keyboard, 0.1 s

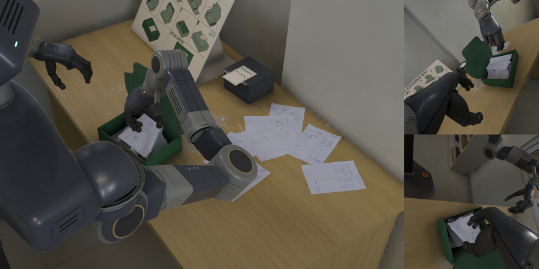R -138 937 1076, 23 95 20, -97 20 14, 39, tips 15 20 124, 24 74 126, 7 74 125, -10 41 66, -21 39 60. L -360 924 1249, 32 95 1, -95 32 -4, 62, tips 15 -8 124, 23 -86 125, 6 -85 125, -10 -40 66, -21 -39 59. Base. Camera 1060, 0 67 74, 100 0 0

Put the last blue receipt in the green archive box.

R> d10 r5 s15 i1 e6 j1 L> x1
